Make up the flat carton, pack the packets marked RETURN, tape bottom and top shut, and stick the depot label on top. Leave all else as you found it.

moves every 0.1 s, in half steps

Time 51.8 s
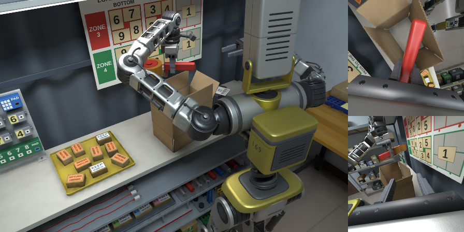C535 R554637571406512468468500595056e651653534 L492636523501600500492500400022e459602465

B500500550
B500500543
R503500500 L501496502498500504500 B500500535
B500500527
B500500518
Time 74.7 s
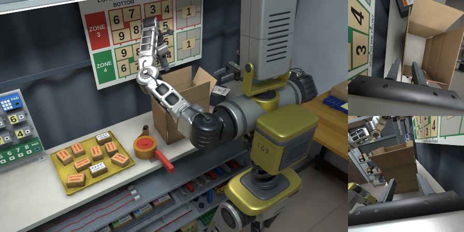C535 R550672575412512454454500589056e639661541 L484643549528595512542499409034e473620477

L488440471529562447505
L491464468540568448500
L487488466551566449503
L479512463563556450500
L474532459572546453504e443604441
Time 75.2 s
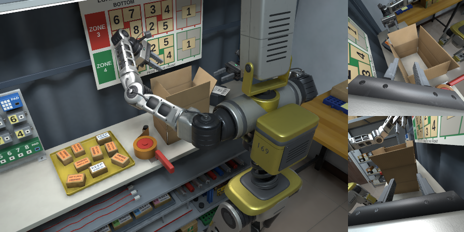C535 R551672575412512454454500589056e639661541 L480638540576562520493538408044e463631469

L467544457580534459500e450614425
R497502497 L460552455587522464503
R485510489e496514495 L453570456588510474500
R471518480500502500500e494524492 L450588456585500483500
R464524475e494526490 L454604458576492491500
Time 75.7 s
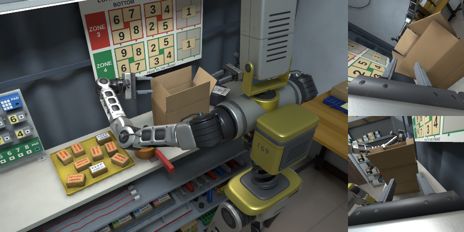C535 R546674572412512455454500589056e638664540 L469656527589517541498594465047e455662447

R464522475500502500500 L459612464564488496503
R464522475500504500500 L470608473550488500500
R464524475 L486598483538490502500
R464524475500502500500 L508580501523494502500
R464522475502502499500 L524560514
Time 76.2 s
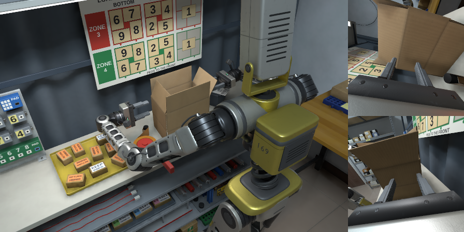C535 R536680565411512457456500590056e636669538 L465682523585500552500600500050e462679437

R467522476 L522532513
R471520480500502500500
R481512487
R491506492500502500500 L500500500500500500500
hold
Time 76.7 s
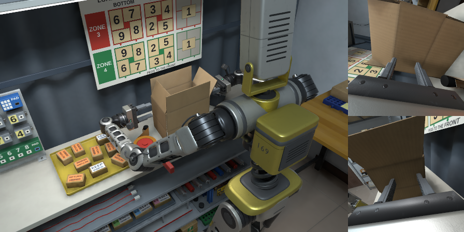C535 R531684561410512458458500591056e634672537 L467684524585500552500600500050e464681438

hold
hold
R476500496500494500500 L510500502500492500500
R455500490500488500500 L519498505500486500500
R456500488500488500500 L522498505500490500500
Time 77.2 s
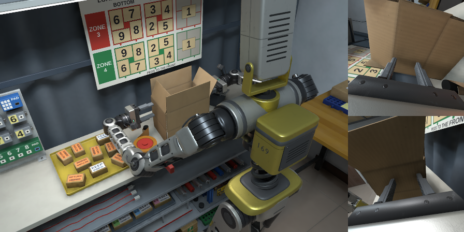C535 R525684560413512453453500588056e629672538 L469684525582500557500600500050e465683434

R471500488 L519498507500496500500
R486496493 L514496507
R493492495 L508492506
R495486497 L506486513
R497484500 L505484522500498500500
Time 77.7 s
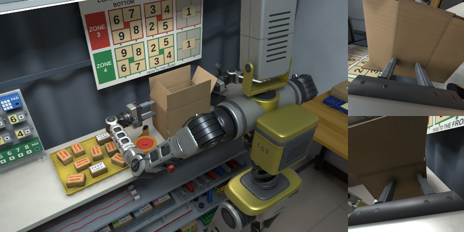C535 R523682560413512452452500588056e626672539 L470682527581500559500600500050e465684434

R501488504500498500500 L506490532
R501498507 L505498537
R498510504 L504510530
R499518498 L503518516
R518510506 L490512498503504503500
